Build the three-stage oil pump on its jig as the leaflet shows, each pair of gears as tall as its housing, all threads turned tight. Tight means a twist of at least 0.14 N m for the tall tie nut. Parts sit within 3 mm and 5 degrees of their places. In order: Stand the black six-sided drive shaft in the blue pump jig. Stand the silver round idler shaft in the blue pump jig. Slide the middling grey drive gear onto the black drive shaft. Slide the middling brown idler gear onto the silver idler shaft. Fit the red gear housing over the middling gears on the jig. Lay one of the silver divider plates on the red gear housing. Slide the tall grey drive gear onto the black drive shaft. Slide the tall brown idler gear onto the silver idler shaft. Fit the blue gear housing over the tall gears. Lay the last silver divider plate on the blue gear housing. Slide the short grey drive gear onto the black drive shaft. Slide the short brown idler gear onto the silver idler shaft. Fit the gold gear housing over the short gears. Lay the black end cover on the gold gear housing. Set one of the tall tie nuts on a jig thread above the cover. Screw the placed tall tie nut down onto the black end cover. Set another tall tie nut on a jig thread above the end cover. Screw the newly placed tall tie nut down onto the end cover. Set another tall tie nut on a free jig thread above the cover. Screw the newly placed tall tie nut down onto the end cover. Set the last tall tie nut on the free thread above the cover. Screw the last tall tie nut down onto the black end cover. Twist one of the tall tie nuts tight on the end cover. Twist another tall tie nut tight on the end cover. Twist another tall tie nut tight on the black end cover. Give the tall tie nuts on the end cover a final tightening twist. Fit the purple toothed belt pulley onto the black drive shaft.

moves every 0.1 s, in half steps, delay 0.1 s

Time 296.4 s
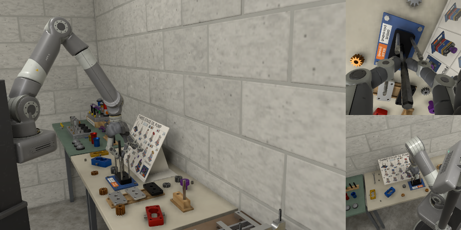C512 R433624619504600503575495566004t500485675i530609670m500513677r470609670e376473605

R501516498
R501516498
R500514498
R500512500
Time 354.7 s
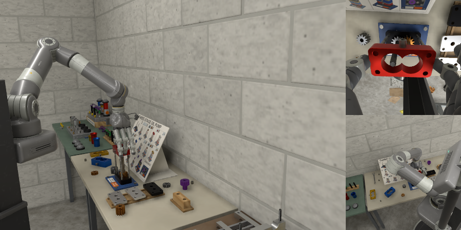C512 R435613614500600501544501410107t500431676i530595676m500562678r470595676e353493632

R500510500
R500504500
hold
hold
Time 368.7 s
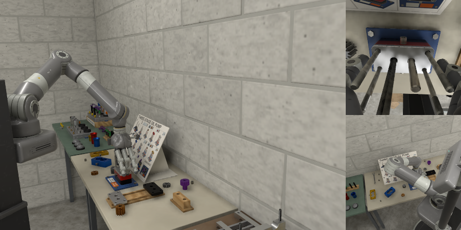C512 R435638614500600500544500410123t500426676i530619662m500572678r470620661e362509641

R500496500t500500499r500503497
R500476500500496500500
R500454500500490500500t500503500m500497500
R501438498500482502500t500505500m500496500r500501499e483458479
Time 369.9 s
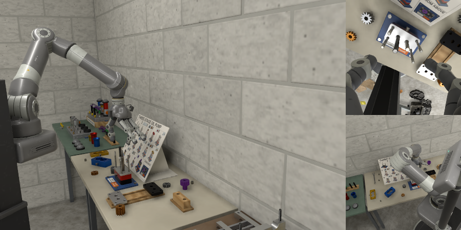C512 R435601614500600499582500443084t500441676i530625657m500548678r470624657e352482623

R500430502499464502500t500509500e486464456
R499446504497464503500t500510500m500495500e485472464
R494464510497464503500t500511500m500495500e493478469
R492486516498464500500t500512500e497484478
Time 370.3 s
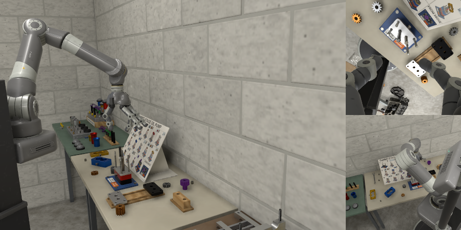C512 R435587615499600497595500468064t500451676i530625657m500538678r470624657e348473613

R490506519498466500500t500502499m500496499
R489518521498466500500t500508498i500498502m500484496r500496504
R489522521498464500500t500502500i500500499m500499500r500501500
R488520519498464500500t500509499i500498501m500491498r500497503
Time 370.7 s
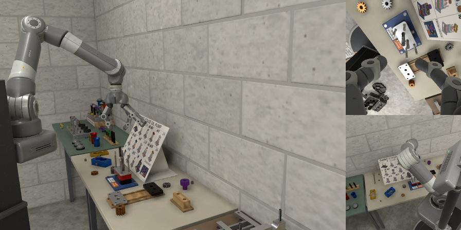C512 R433588619500600496600500496045t500460675i530624658m500528676r470623658e348471609

R488520519500466500500t500503501i500502498m500507502r500501499
R489522521500466500500i500503497
R489522521498466500500i500503497r500503497
R489522521498464500500i500505496r500504497
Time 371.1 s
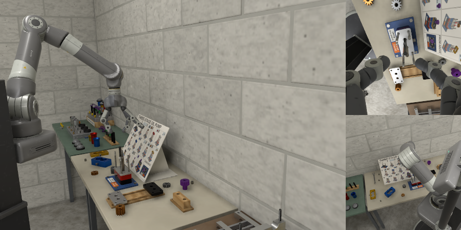C512 R430593624501600495597500523046t500464676i530620661m500533678r470622660e349470608

R488520519500464498500i500505496
R488520519500466498500r500502498
R487522522500466500500i500503497e501504504
R489522521500464500500e501504504
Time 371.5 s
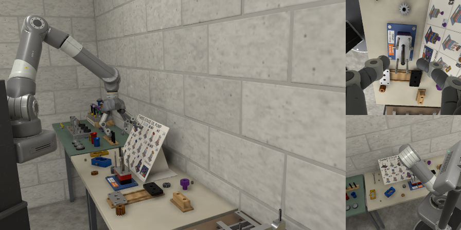C512 R428598628503600494587500549047t500464676i530623658m500534678r470625657e350470608

R489522521500464498500
R488524519500466498500
R488528519500466500500
R489538521500464500500
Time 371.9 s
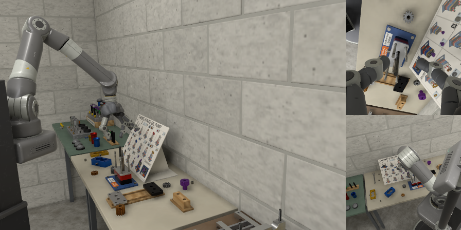C512 R425603633505600494570500571047t500464676i530624657m500534678r470625657e350471609

R489548521500464498500
R488558519500466498500
R488564519500466498500
R488566519500464498500
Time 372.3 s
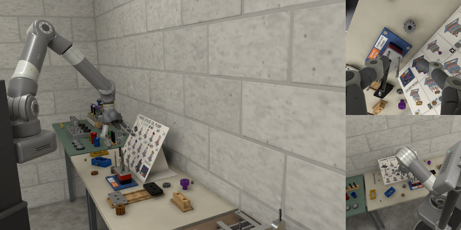C512 R422615638507600495548501588047t500464676i530624657m500534678r470625657e354474613

R488564519502464500500
R488562519502466500500
R488562519501466498500
R490558519501468498500e526526523
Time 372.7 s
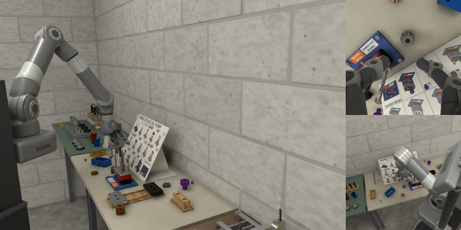C512 R420630642509600497522501598047t500464676i530624657m500534678r470625657e360480619

R491548514502474500500
R496526507502486500500
R499508502
hold
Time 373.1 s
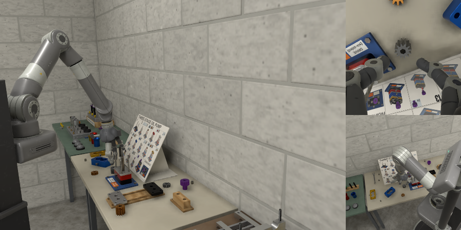C512 R418638645510599499506500600047t500464676i530624657m500534678r470625657e365485623

R500498500500500500500
hold
R500502500
R500516498
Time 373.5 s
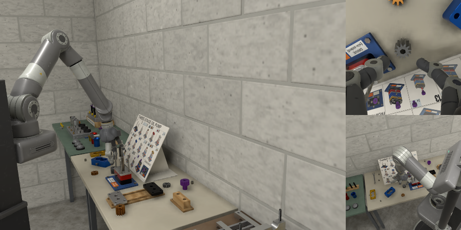C512 R418638645510599499506500600047t500464676i530624657m500534678r470625657e365485623

R500530498
R500536500
R502536500
R500532498500498500500
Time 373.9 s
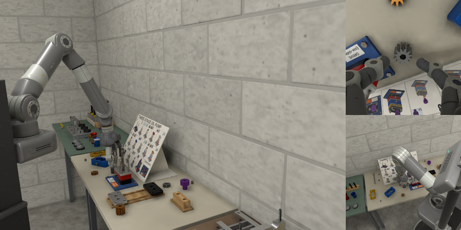C512 R418645645510599499506500600047t500464676i530624657m500534678r470625657e368488625

R500526498
R498514500
R500504500
hold
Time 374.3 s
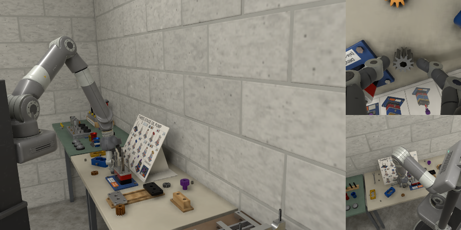C512 R418650645510599499505500600047t500464676i530624657m500534678r470625657e372492628

Rt500505500m500495500
Rt500512500m500488500
Rt500512500m500488500
Rt500504499m500495499
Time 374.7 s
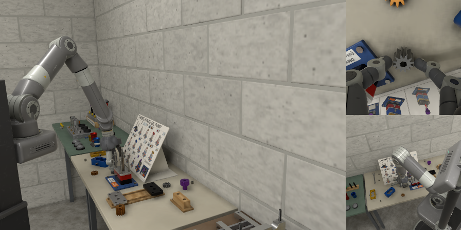C512 R418650645510599499505500600034t500470676i530624657m500527678r470625657e372492627

Rt500509496i500495504m500485494r500495504
Rt500517493i500493506m500472488r500493506
Rt500522491i500492506m500467485r500493506
Ri500492506r500492506
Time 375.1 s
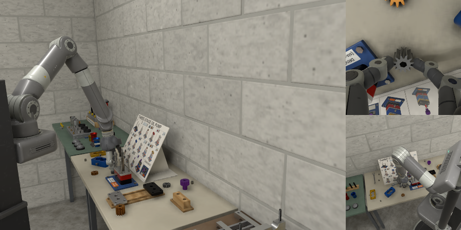C512 R418650645510599499505500600030t500472675i530619661m500525678r470620661e372492627

Rt500522492i500492506m500466485r500492506
Ri500492505r500492506
Ri500492505r500492505
R500494500500502500500i500492505r500492505
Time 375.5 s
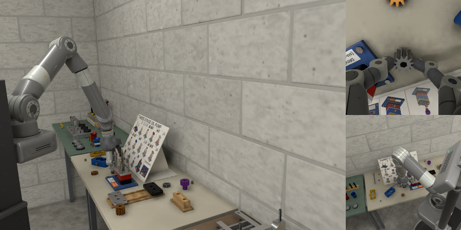C512 R418650645510599499505500600030t500473675i530609668m500525677r470611668e372492627

R500472500500506500500i500492505r500493504
R500448500500512500500i500492505r500493504
R500428498500520500500i500492504r500494503
R503420495500526500500
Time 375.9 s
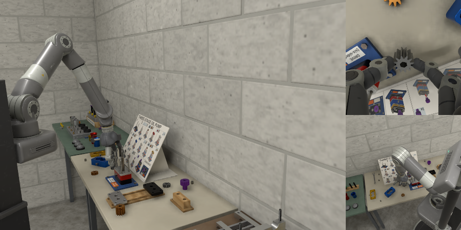C512 R418642645510599499512500599030t500473675i530600674m500525677r470601673e368488626

R508416490500528500500r500496502e445464476
R514416480498528500500
R520416471498528500500
R526420461498526500500
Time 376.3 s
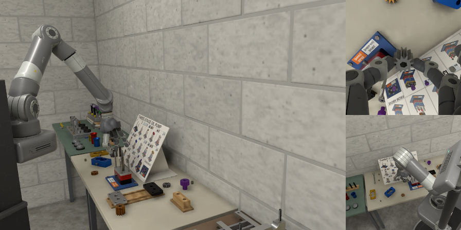C512 R420623641510599497533500594030t500473675i530596676m500525677r470597676e357479619

R529422456498526500500
R531422456500526500500
R530428454498524500500
R532438451498524500500
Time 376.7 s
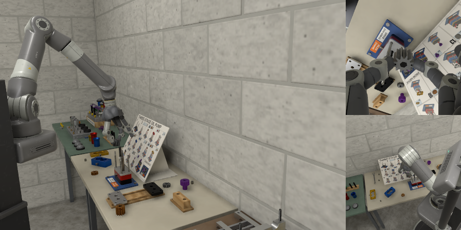C512 R427606632509600496551499586030t500473675i530596676m500525677r470597676e353471609

R536460451498528500500e499492488
R535482449498528500500
R534504453498526499500
R531516456498524499500
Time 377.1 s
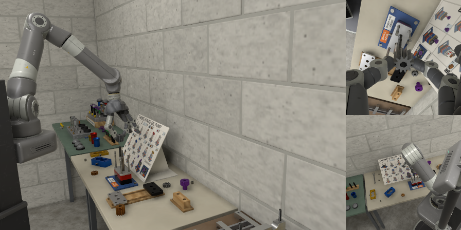C512 R433598622507600494566500575030t500473675i530596676m500525677r470597676e354468605

R518512473500514500500
R506502492500504500500
hold
R498498500
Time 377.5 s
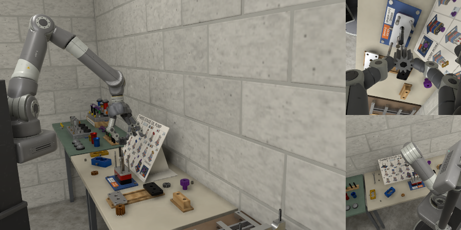C512 R437601616507599492574500567030t500473675i530596676m500525677r470597676e357470607

hold
hold
R487506507500506500500
R477512514502510500500
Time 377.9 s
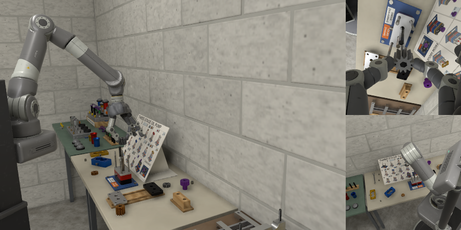C512 R437601616507599492575500566030t500473675i530596676m500525677r470597676e357470607

R478514513502508500500
R485514508500504500500
R494514501500502500500
R498512500
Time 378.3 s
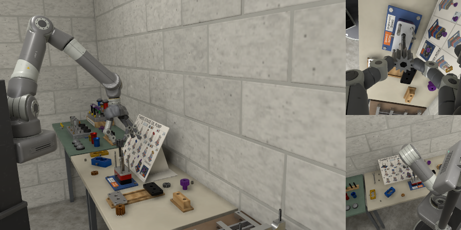C512 R433604618506599492578500562030t500473675i530596676m500525677r470597676e355471609

R500506500
hold
hold
hold
R500520500500498500500
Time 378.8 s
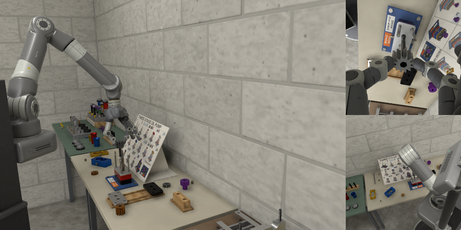C512 R433606618506600492578500562030t500473675i530596676m500525677r470597676e356471610

R500542500
R500554500500496500500e521526530
R500556500500494500500
R498558499500494500500
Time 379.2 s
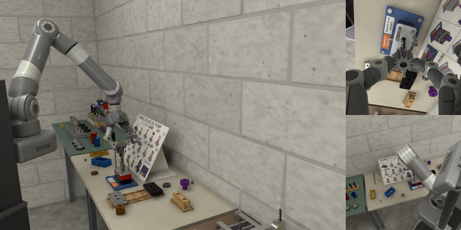C512 R433614618506599492577500564030t500473675i530596676m500525677r470597676e359475614

R498558500502496500500
R500556500502496500500
R500550498500496500500
R500538500
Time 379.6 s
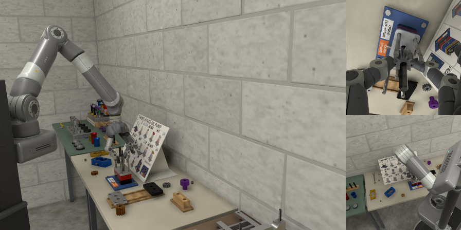C512 R433627618507600493575500567030t500473675i530596676m500525677r470597676e366481619

R500526500501498498500
R498512500
hold
hold
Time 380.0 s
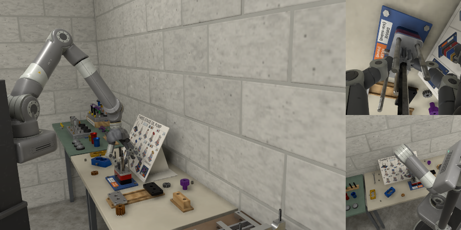C512 R433633618508599493574499568030t500473675i530596676m500525677r470597676e370484621

hold
hold
Rt500513496i500499500m500479492r500499500
Rt500502499i500499500m500496499r500499500
